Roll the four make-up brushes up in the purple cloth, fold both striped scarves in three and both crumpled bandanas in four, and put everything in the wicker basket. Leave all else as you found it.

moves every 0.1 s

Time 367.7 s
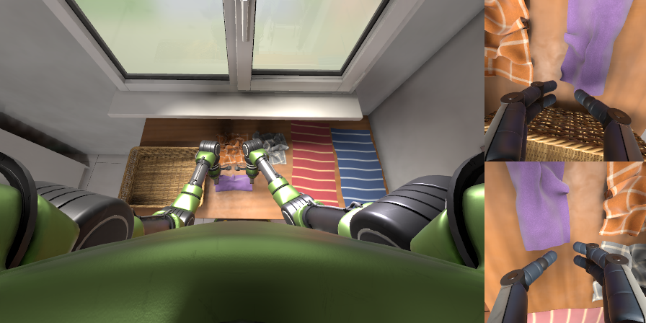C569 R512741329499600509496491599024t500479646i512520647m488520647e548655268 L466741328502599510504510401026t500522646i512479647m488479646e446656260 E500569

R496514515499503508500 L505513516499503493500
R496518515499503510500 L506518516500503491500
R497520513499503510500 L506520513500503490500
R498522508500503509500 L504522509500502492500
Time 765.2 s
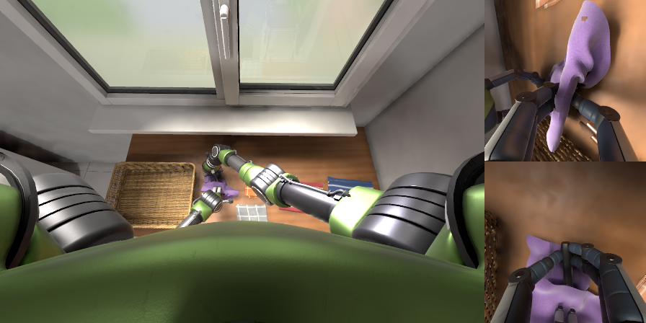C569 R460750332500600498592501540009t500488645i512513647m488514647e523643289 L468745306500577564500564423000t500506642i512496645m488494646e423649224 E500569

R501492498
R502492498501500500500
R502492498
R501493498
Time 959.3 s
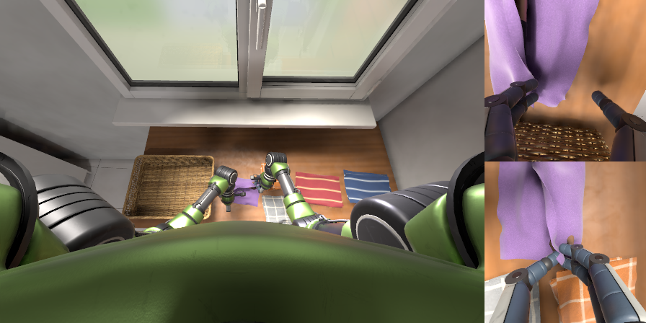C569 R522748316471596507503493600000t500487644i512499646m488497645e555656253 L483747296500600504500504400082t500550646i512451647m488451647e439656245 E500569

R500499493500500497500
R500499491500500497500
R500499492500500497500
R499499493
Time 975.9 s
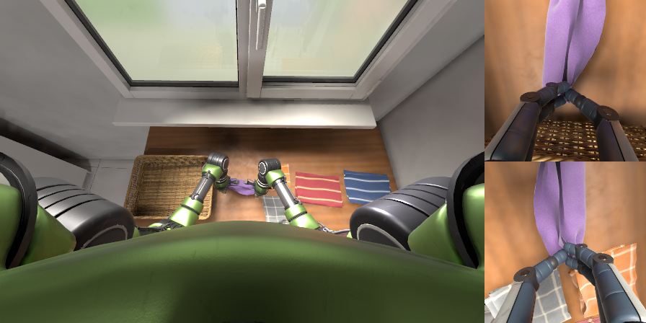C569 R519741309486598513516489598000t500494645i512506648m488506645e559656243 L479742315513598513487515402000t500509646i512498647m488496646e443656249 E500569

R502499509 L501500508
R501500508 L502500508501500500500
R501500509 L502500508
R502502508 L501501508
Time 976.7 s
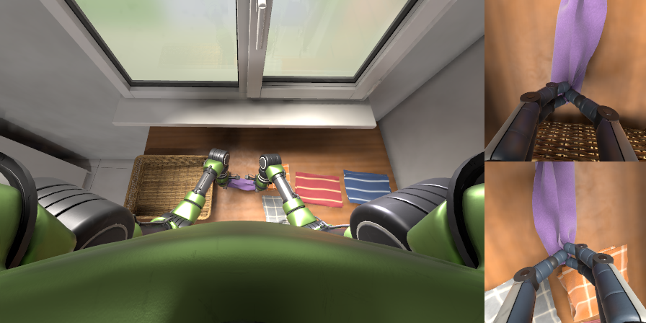C569 R520742315486598514516489598000t500494645i512506648m488506645e557656248 L480743320513598514488516402000t500509646i512498647m488496646e445656255 E500569

R501503503 L501502503
R500502502
L500500500
hold
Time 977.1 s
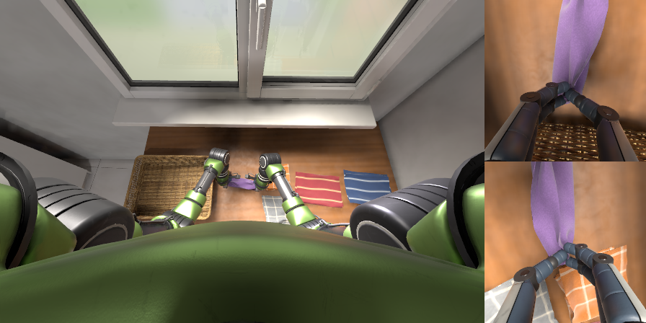C569 R520743316486598514516489598000t500494645i512506648m488506645e556656249 L481743322513598514488516402000t500509645i512498647m488496646e446656256 E500569

hold
hold
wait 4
Ri500488495
Rt500502498i500497498m500504501
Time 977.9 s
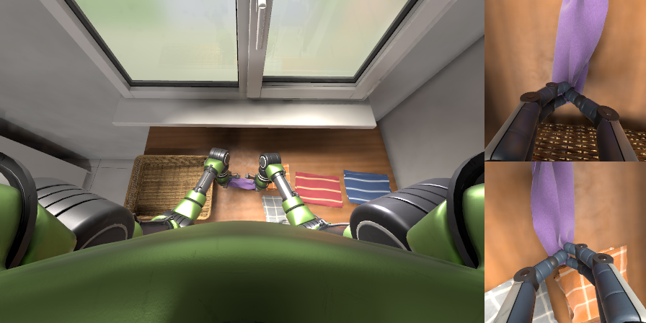C569 R520744316486598514516489598000t500494645i512506648m488506645e556656250 L480743322513598514488516402000t500509645i512498647m488496646e446656256 E500569

Rt500483501i500516500m500519503
Rt500469500i500525499m500527502
Ri500530500m500526501
Rt500481499i500521499
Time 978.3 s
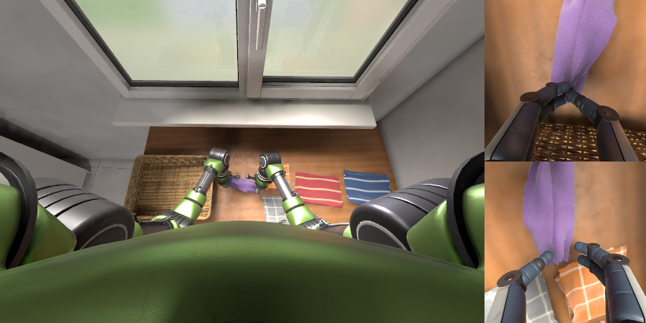C569 R520744316486598514516489598042t500469646i512527647m488530647e556656250 L480743322513598514488516402000t500509646i512498647m488496646e446656256 E500569

hold
hold
hold
hold
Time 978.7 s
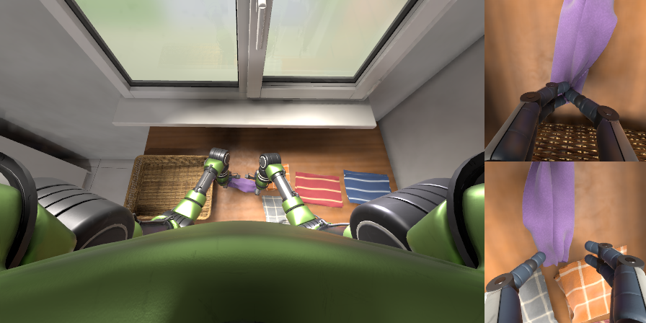C569 R520744316486598514516489598059t500461645i512538647m488537647e556656250 L480743322513598514488516402000t500509646i512498647m488496646e446656256 E500569

hold
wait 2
R500499500501500500500
R500498500502500501500 L500500500
R500496500503501502500 L500500500500500499500
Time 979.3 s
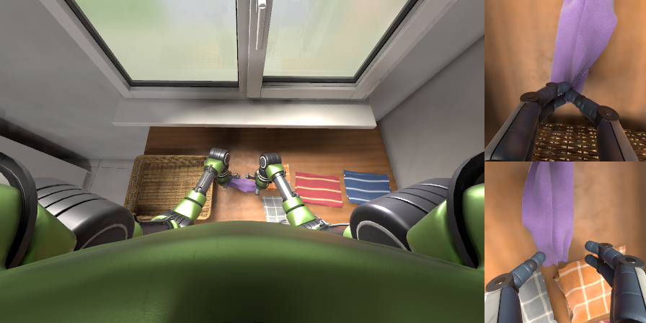C569 R520743317486598515516487598060t500461645i512538647m488537647e556656249 L480743322513598514488516402000t500509646i512498647m488496646e446656256 E500569

R500495499504501504500 L500500500
R499494498505501504500 L500500500500500498500
R499494498506501504500
R497495497506501504500 L500500499500500498500
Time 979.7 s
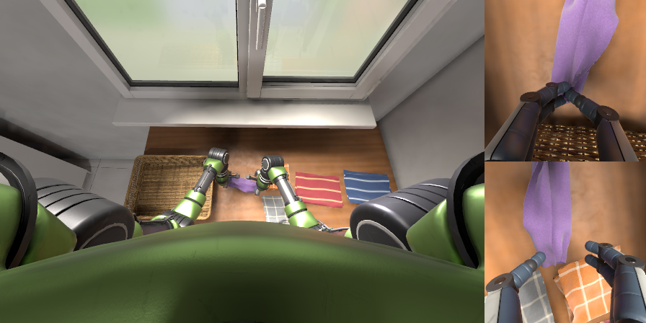C569 R519741317482596521518483597060t500461645i512538647m488537647e557656245 L481744322515598514488516402000t500509646i512498647m488496646e446656256 E500569

R497496497505501504500
R496497496505501503500 L500500499500500498500
R495497495505501503500 L500500500
R495498494505501503500 L499500500501500498500
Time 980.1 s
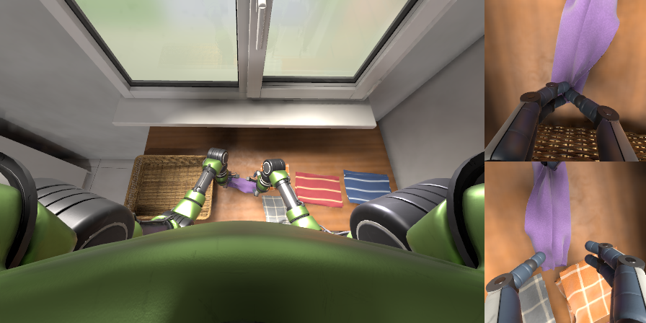C569 R518740315478594526520478595060t500461645i512538647m488537647e559656241 L481744322517598514488516402000t500509646i512498647m488496646e446656256 E500569

R495498494504501503500 L499500500501500498500
R495499494504501502500
R495499495503501502500 L500500500500500499500
R496500495503500502500 L500499499500500499500
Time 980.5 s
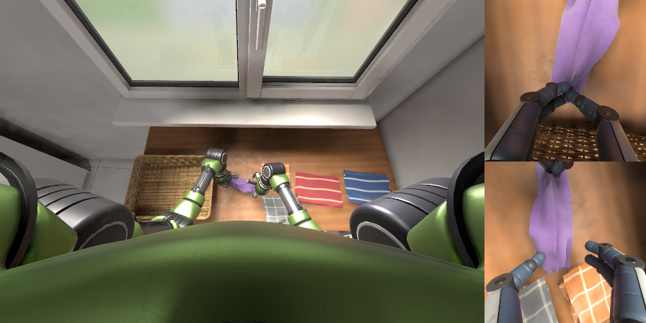C569 R516740314477592530522475594060t500461645i512538647m488537647e561655238 L480744322518597514488516402000t500509646i512498647m488496646e445656255 E500569

R496501496502500502500
R497502496 L500499499500500499500
R497503496501501501500 L500500499500500498500
R497504496
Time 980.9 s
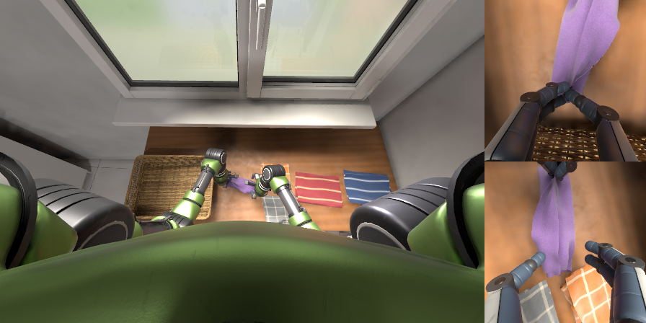C569 R515741313475591532523473594060t500461645i512538647m488537647e561655236 L480744322520597514489516402000t500509646i512498647m488496646e445656255 E500569

R497505496501500501500
R497506496501500501500 L500499500500500499500
R497506497501500501500
R498507497501500501500 L500500500500500499500
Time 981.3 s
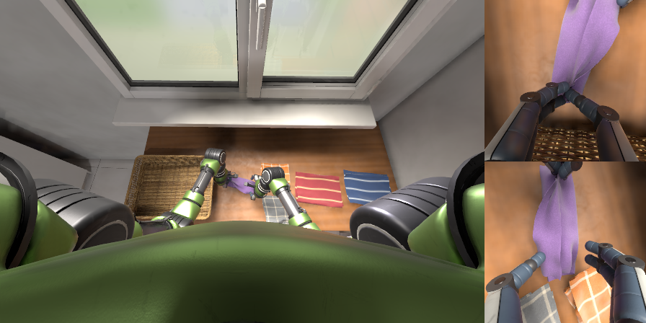C569 R514743312474591533523473593060t500461645i512538647m488537647e562655236 L481744322521597514489516402000t500509646i512498647m488496646e445656255 E500569

R498507497501500501500 L500500499
R498506497
R499504498501500501500
hold
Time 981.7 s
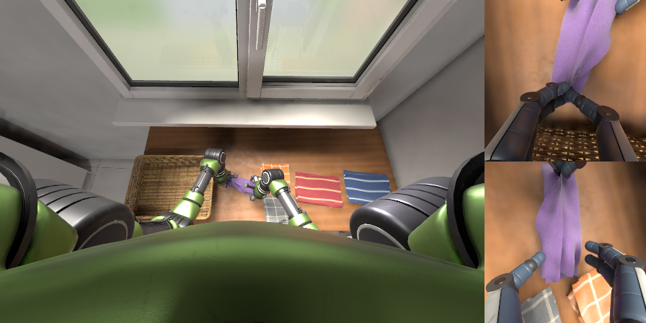C569 R514745312473590534523472593060t500461645i512538647m488537647e562655236 L481744322522597514489516402000t500509646i512498647m488496646e445656255 E500569

R500501499
hold
hold
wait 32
R498499500t500493500i500507500m500508500 L500499499500500499500
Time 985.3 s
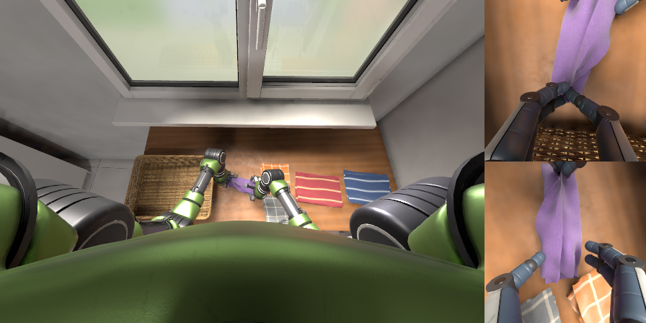C569 R514745312473590534523472593060t500461645i512538647m488537647e562655236 L481744322522597514489516402000t500509646i512498647m488496646e445656255 E500569

R497499500500500501500t500484500i500516500m500516500 L499499499500500498500
R494499501500499502500t500481500i500519500m500519500 L499500499500500496500
R493499502501499503500 L499500499500500495500
R491498503501498504500 L500500499500500494500
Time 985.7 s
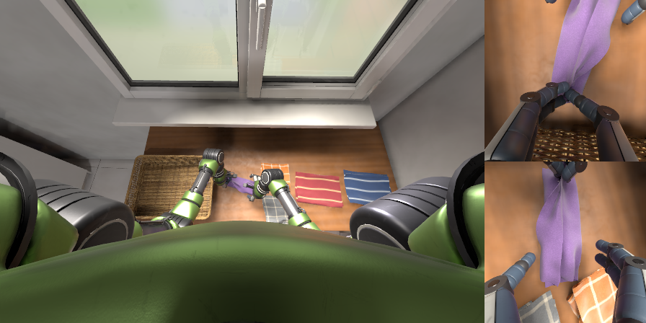C569 R512745312471589534523472593095t500443646i512556647m488555647e562655237 L480744322525596514490517402000t500509646i512498647m488496646e445656255 E500569

R490499503501498504500 L500499499500500494500
R490499503501499505500 L500500499501500494500
R490500502500499504500 L499500499501500495500
R490501502500499504500 L499500499500500495500
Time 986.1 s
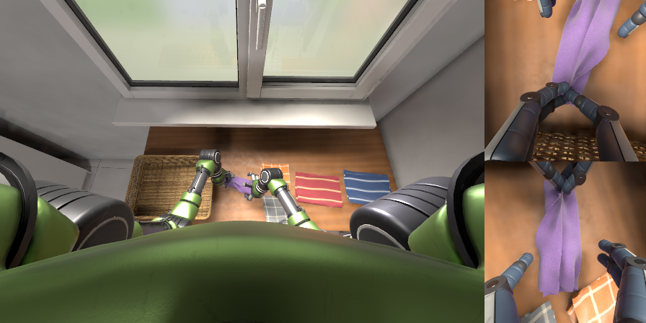C569 R508745313466588534523472593100t500441645i512558647m488557647e561655238 L481744322532594514491518402000t500509646i512498647m488496646e445656254 E500569

R489502502500499504500 L499500499500500496500
R489504501501499504500 L499500499500500496500
R489506500501499503500 L500500500500500496500
R489506500500499503500 L500499499500500496500
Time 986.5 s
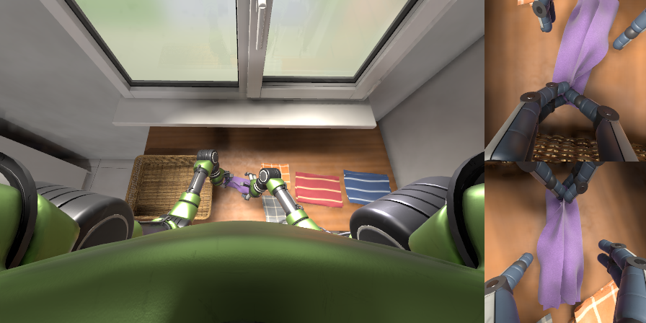C569 R505746314462586534523473593100t500441645i512558647m488557647e560655240 L480744322536592514492518402000t500509646i512498647m488496646e445656254 E500569

R490506501500499503500 L500499499500500496500
R492505502500500503500 L499500499500500496500
R493504503501500504500 L499500499500500496500
R494503505 L500500499500500496500
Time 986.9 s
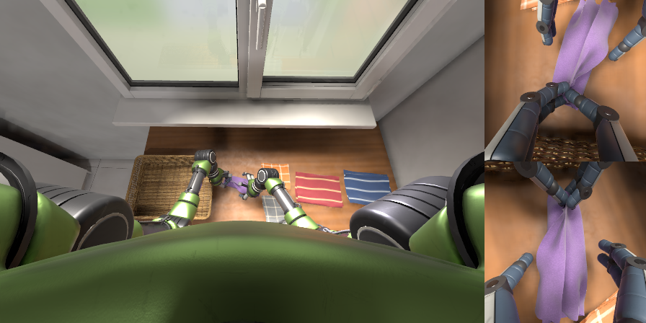C569 R502748315459585534523474594100t500441645i512558647m488557647e560656243 L480744322540591514492518402000t500509646i512498647m488496646e445656254 E500569

R495502507500500503500 L500499499500500496500
R496501510500500503500
R498501511500500503500 L500499500501500498500
R500501510 L500500499
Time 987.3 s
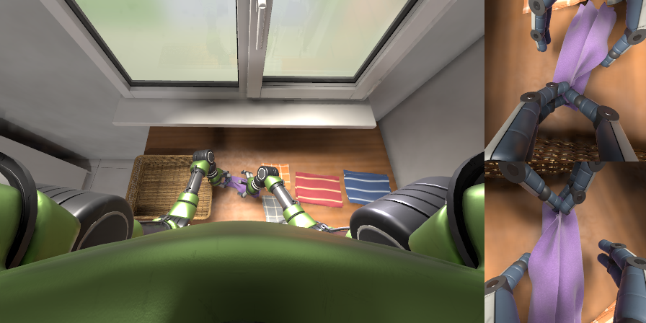C569 R500749318456583534525474593100t500441645i512558647m488557647e558656246 L480744322544589514493519402000t500509646i512498647m488496646e445656254 E500569

R502500509 L500500499500500499500
R502500507
R503500505
hold
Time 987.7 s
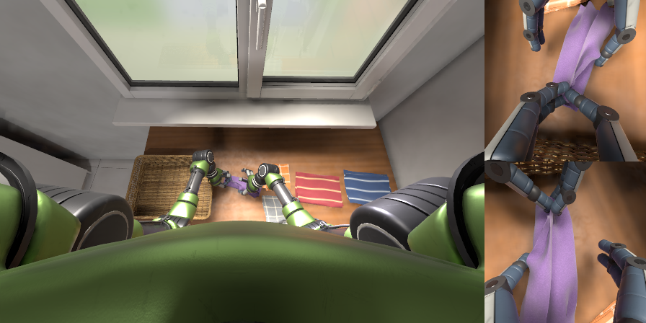C569 R501749321455582534525475594100t500440645i512558647m488557647e557656248 L480744322545588514493519402000t500509646i512498647m488496646e445656254 E500569

hold
hold
Rt500501501
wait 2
Rt500501500
hold
R500499500
R500498500
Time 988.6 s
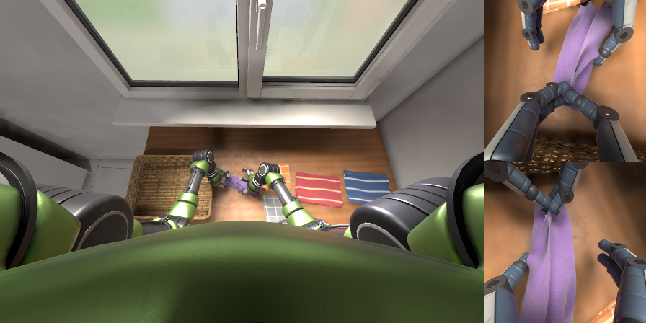C569 R501749321455583534525475594100t500441646i512558647m488557647e557656249 L480744322545588514493518402000t500509646i512498647m488496646e445656254 E500569

R500496500501500499500t500501500
R501494500502500499500
R501493500502501498500t500499500
R502492500t500499500
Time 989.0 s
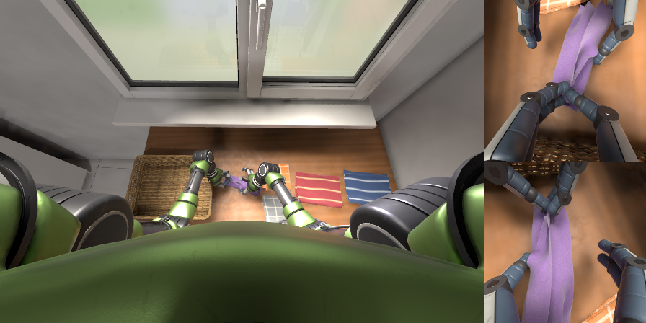C569 R501747322456583535525473593099t500441646i512558647m488557647e557656247 L480744322545588514493518402000t500509646i512498647m488496646e445656254 E500569

R502491501501501499500
R502491501501500499500
R502492502501500499500
R502492502501500499500
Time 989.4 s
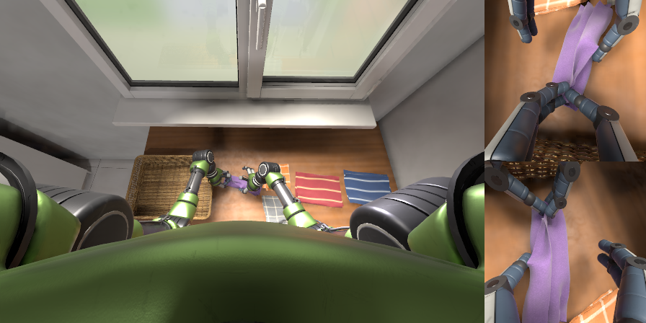C569 R502745322457583537525472593100t500440646i512558647m488557647e558656246 L480744322545588514493518402000t500509646i512498647m488496646e445656254 E500569

R502493502501501499500
R502492503501501498500
R502493503501501498500 L500499499500500501500
R502493504501501498500
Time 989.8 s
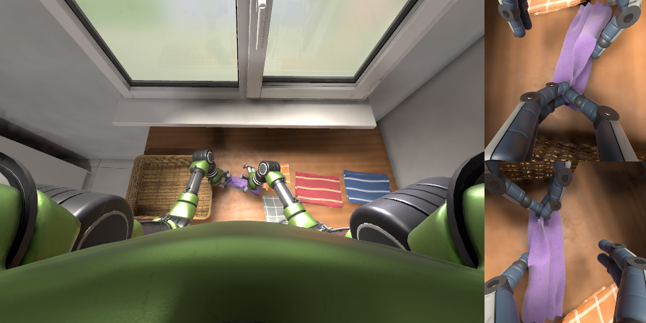C569 R503742324459583538525470592100t500440646i512558647m488557647e558656245 L480744322545588514493518402000t500509646i512498647m488496646e445656254 E500569

R503494505
R503495505501502499500 L500500499501500501500
R504496506501502498500
R504497505 L500500499500500502500
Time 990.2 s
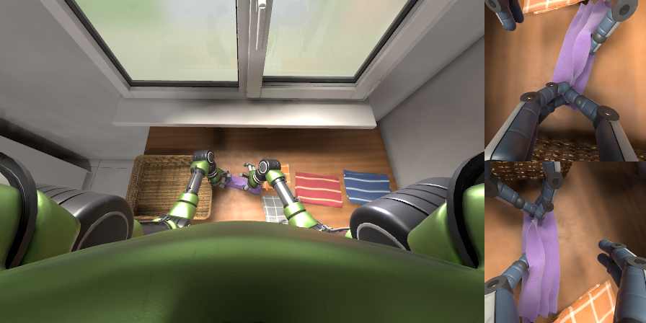C569 R504741326461584539526469591100t500440646i512558647m488557647e558656245 L480744322544589514493519402000t500509646i512498647m488496646e445656254 E500569

R504498505500502498500 L501499499500500502500
R504498506500502498500 L501499500500500502500
R505499506500502498500
R505499506 L500500500500500502500
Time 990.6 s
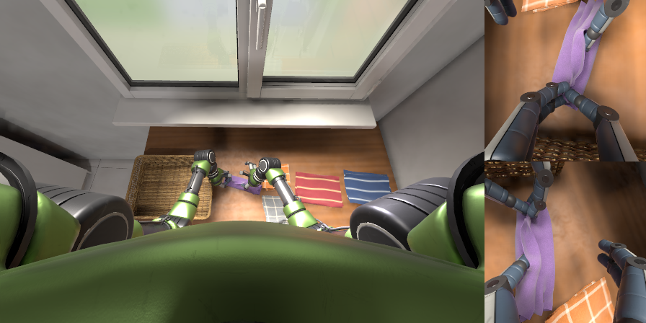C569 R505740328464584540527469591100t500440646i512558647m488557647e558656246 L481744322542590514493519402000t500509646i512498647m488496646e445656254 E500569

R505499505500501498500
hold
R502499502500501499500 L500499499
hold
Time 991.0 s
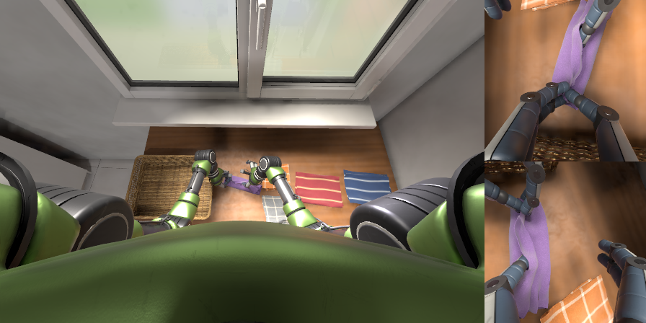C569 R506740329466585540528468591100t500440646i512558647m488557647e557656247 L480744322540590514492518402000t500509646i512498647m488496646e445656254 E500569

hold
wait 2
R500500500500500499500
R501500501 L500500500500500501500
R501499503499501497500
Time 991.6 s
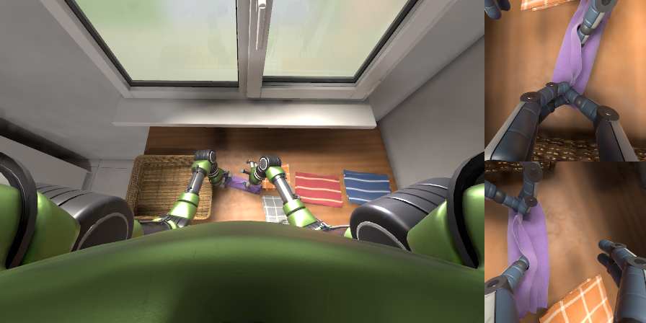C569 R507740330467585540528468591100t500440646i512558647m488557647e557656247 L480744322540591514492518402000t500509646i512498647m488496646e445656254 E500569

R502499504498501496500 L500499500500500502500
R502499506498501495500
R503500506498501495500 L501499500500500502500
R503500507498501495500 L501500500500500502500
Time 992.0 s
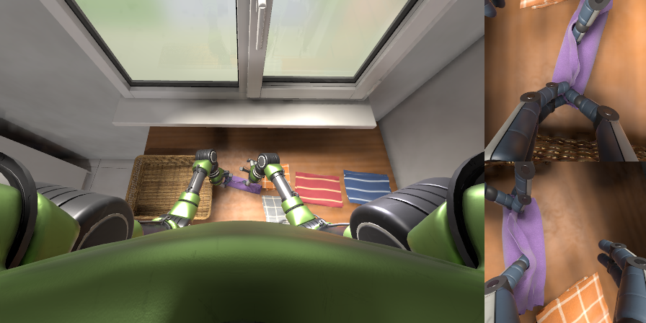C569 R507740332471587539528469591100t500440646i512558647m488557647e556656250 L480744323539591514492518402000t500509646i512498647m488496646e445656254 E500569

R504500506498501495500 L501500500500500502500
R504500506498501496500 L500499499500500502500
R504499506498501496500 L500499499500500502500
R504499506498501496500 L500499499501500503500
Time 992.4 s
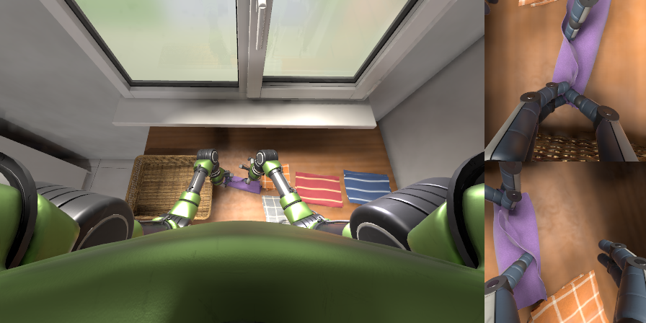C569 R509740334476590537527469591100t500440646i512558647m488557647e555656253 L481744323536592514491518402000t500509646i512498647m488496646e445656254 E500569

R505500506498501496500
R505501506498502496500 L500500500500500503500
R505501505498502497500
R505500505498501497500 L501499500500500503500
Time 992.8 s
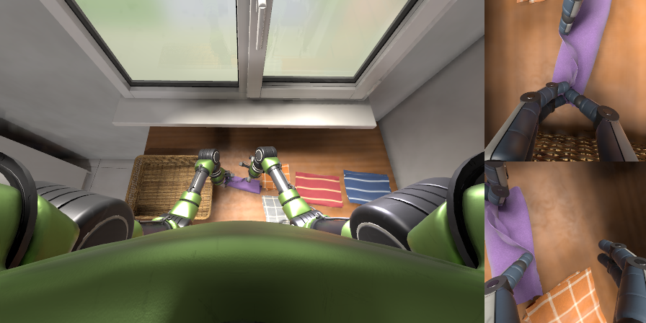C569 R511741336481592535527471592100t500440646i512558647m488557647e554656256 L481744323533593514491518402000t500509646i512498647m488496646e445656255 E500569

R505500504498501497500
R505501505498501497500 L501499500500500503500
R505502504498502498500 L500499500500500503500
R506502504498501498500 L500499500500500503500
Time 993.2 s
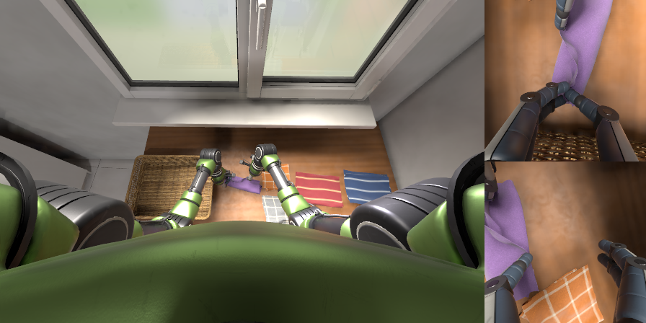C569 R512741338485593533528472592100t500440646i512558647m488557647e553656259 L481744323530594514490517402000t500509646i512498647m488496646e445656255 E500569

R505502503498501498500
R504501503 L501500500500500502500
R503501502499501499500
hold
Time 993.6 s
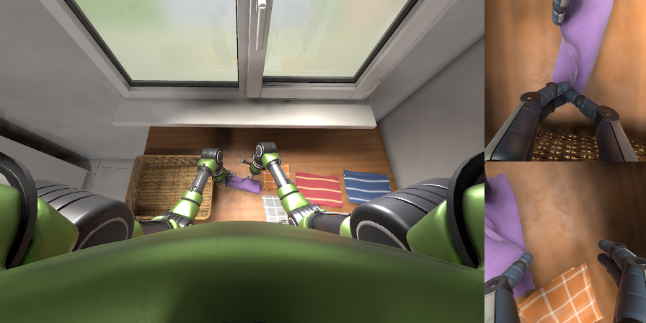C569 R514742339487594531528474592100t500440646i512558647m488557647e552656261 L481744323528595514490517402000t500509646i512498647m488496646e445656255 E500569

L500499499
hold
hold
hold
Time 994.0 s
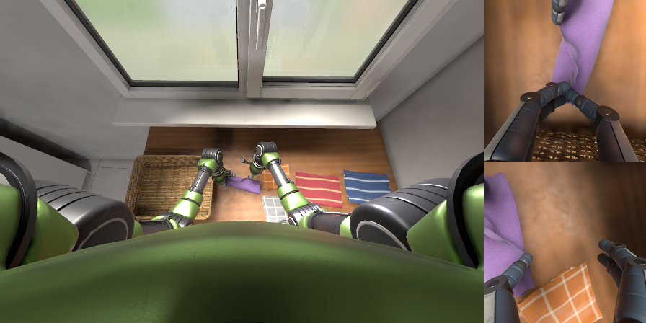C569 R514742339487594531528474592100t500440646i512558647m488557647e552656261 L481744323528595514490517402000t500509646i512498647m488496646e445656255 E500569

hold
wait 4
L500500500501500500500t500491496i500507496m500505498
L500499501502500500500t500503499i500494499m500493500
L500499502503500500500t500516500i500481500m500480501
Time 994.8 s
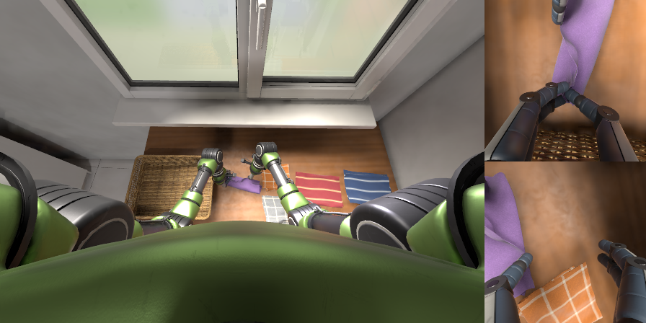C569 R514742339487594531528474592100t500440646i512558647m488557647e552656261 L481744323528595514490518402000t500509645i512497647m488495646e445656255 E500569

L500498503503500499500t500522501i500475500m500476501
L501498504504500499500i500478500m500480500
L501498505504500499500t500510500
L501498505504500499500
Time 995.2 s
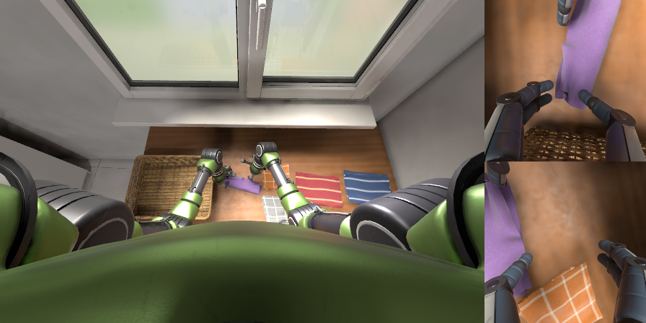C569 R514742339487594531528474592100t500440646i512558647m488557647e552656261 L481743325528594518490522403041t500530646i512473647m488472647e445656254 E500569

L501498505504500499500
L502498505505500499500
L502497505505500499500
L502497505504499499500
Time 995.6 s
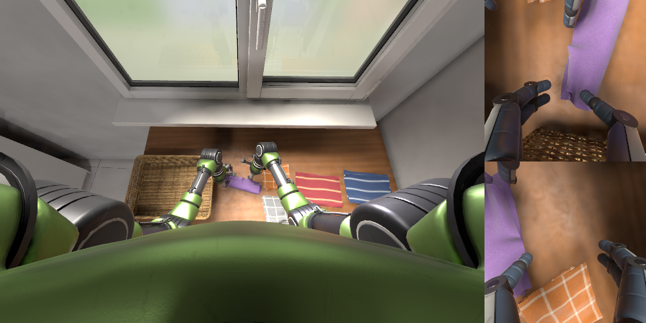C569 R514742339487594531528474592100t500440646i512558647m488557647e552656261 L481743327529593522490526404044t500531646i512471647m488470646e445656253 E500569

L502498505504499499500
L502498505
L502499505502500499500
L502498506502500499500
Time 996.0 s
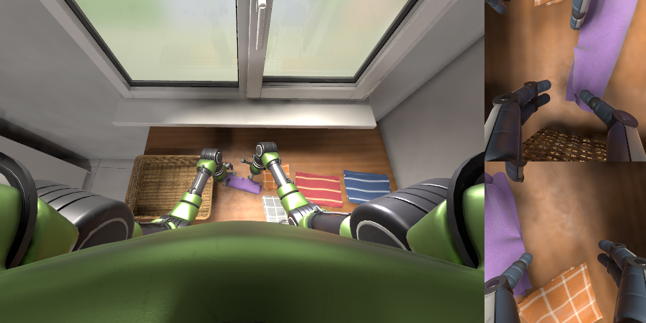C569 R514742339487594531528474592100t500440646i512558647m488557647e552656261 L482742329530592526491530405044t500531646i512470647m488470646e445656253 E500569

L501499506502499499500
L501499506502499499500
L502499506502499498500
L502499506502499498500
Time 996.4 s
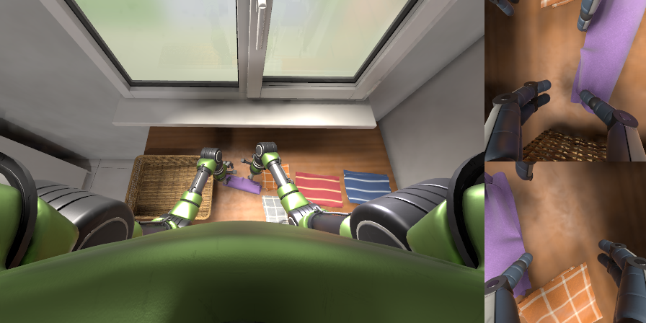C569 R514742339487594531528474592100t500440646i512558647m488557647e552656261 L483742332531591529493532406044t500531646i512470647m488470646e445656254 E500569

L502499506502499499500
L501499506502500499500
L501500505
L501500505501500499500
